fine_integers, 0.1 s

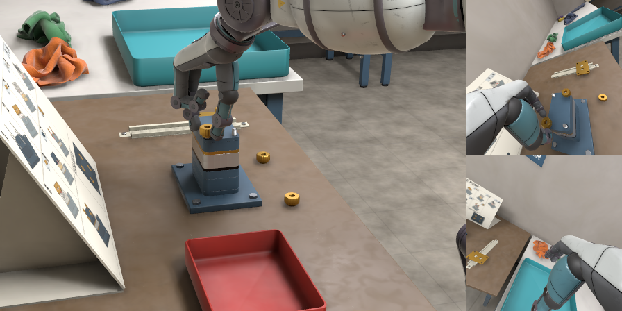R 545 -429 445, 0 0 -100, 100 0 0, 119, tips 21 -14 152, 30 130 154, 6 130 155. L 726 206 136, 1 1 -100, -64 77 0, 15, tips 21 -33 153, 23 -83 154, 9 -54 93. Camera 837 1342 585, -12 -91 -40, -99 13 1
54465,-42923,44451,22214,22189,42,11900,2127,-1355,15192,2996,12956,15361,573,13025,15452,72629,20579,13576,-10673,29423,109,1499,2069,-3327,15272,2322,-8331,15435,895,-5401,9288

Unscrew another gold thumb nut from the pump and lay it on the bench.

54500,-42917,44452,22216,22191,44,11900,2124,-1353,15192,2996,12954,15362,572,13022,15453,72698,20516,13563,-6219,30746,24,1463,2067,-3339,15256,2318,-8324,15431,893,-5426,9223
